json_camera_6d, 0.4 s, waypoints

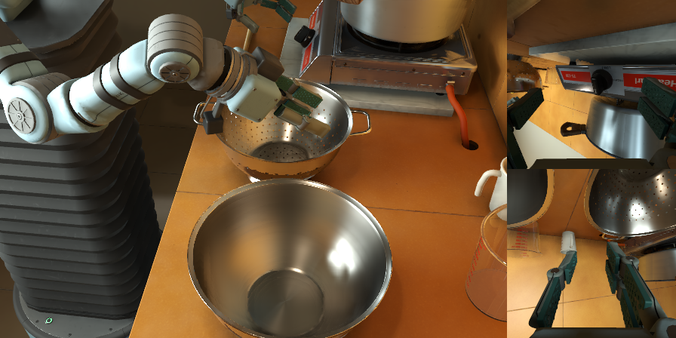R 81 -76 720, 74 26 62, -29 -70 65, 40. L 52 -347 1198, 67 70 -24, 67 -44 60, 120. Camera 638, 0 -74 -68
{"right": {"position": [0.081, -0.076, 0.720], "rotation": [-0.604, 0.663, 0.442, -0.291, -0.700, 0.651], "gripper": 0.040}, "left": {"position": [0.052, -0.347, 1.198], "rotation": [-0.312, 0.566, 0.763, 0.672, -0.436, 0.598], "gripper": 0.120}}

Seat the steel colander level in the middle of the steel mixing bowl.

{"right": {"position": [0.088, -0.014, 0.782], "rotation": [-0.605, 0.662, 0.442, -0.291, -0.701, 0.651], "gripper": 0.040}, "left": {"position": [0.052, -0.348, 1.198], "rotation": [-0.312, 0.566, 0.763, 0.672, -0.436, 0.599], "gripper": 0.120}}
